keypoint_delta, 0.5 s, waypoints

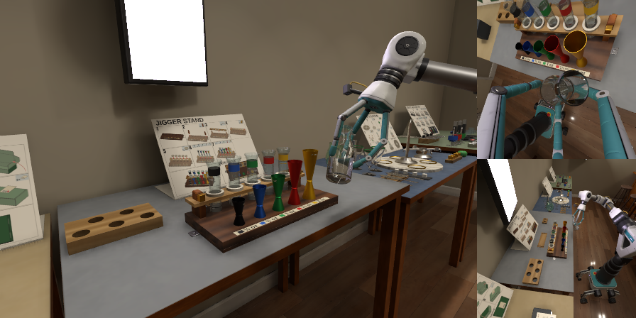R 266 143 627, -48 87 -10, 81 49 33, 51, tips 0 -43 201, 20 17 201, -20 16 202. Base. Camera 308, -1 21 98, 100 3 0

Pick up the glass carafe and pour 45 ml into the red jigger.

R399504482509493472488484439t500518497i490486496m511488496 B500500500
